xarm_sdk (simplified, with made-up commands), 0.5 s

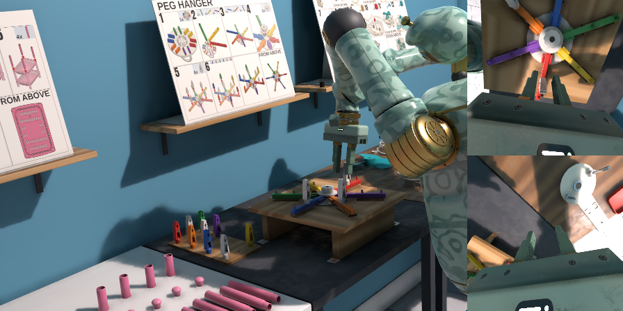R 468 -263 190, 1 -1 -100, -54 -84 0, 40. L 447 23 157, 2 20 -98, 100 -3 1, 28. Base. Camera -442 1325 610, 68 -69 -24, -72 -69 -9
right.set_servo_cartesian([468.2, -263.3, 190.4, 180.0, -0.7, -32.6])
right.set_gripper_position(310)
left.set_servo_cartesian([446.6, 23.0, 157.1, 179.4, -11.6, 88.5])
left.set_gripper_position(218)
base.move(0.0, 0.0, 0.0)

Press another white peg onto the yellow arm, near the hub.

right.set_servo_cartesian([468.3, -263.1, 190.6, 179.9, -0.7, -32.6])
left.set_servo_cartesian([475.1, 124.1, 182.9, 177.2, -13.9, 89.2])
